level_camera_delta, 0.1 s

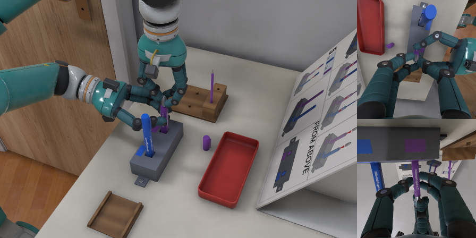R -52 557 543, 93 25 -27, 28 0 96, 7, tips 0 -13 145, 12 12 146, -12 12 146. L -44 506 548, -3 100 -2, -97 -2 26, 0, tips 0 8 144, 12 -11 147, -12 -1 144. Camera 638, -2 72 69, 100 3 0

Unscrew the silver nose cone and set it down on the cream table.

R504500500500500500493t500516493i500492497m500487494 L498500499501445502501t500491495i500511496m500503499
